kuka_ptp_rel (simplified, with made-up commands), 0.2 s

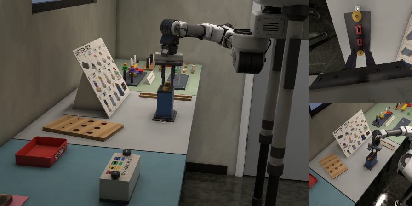R joints 83 95 -74 136 -75 97 -43, 551 -79 138, 0 0 -100, 99 14 0, 25. Torso joints 588. Base. Camera 381 1662 548, 12 -95 -28, -99 -14 4

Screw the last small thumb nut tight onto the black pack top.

PTP_REL {A1 0.02, A2 0.23, A3 0.23, A4 -0.27, A5 0.58, A6 0.17, A7 -25.59}
SET_torso({t1 -2.4})
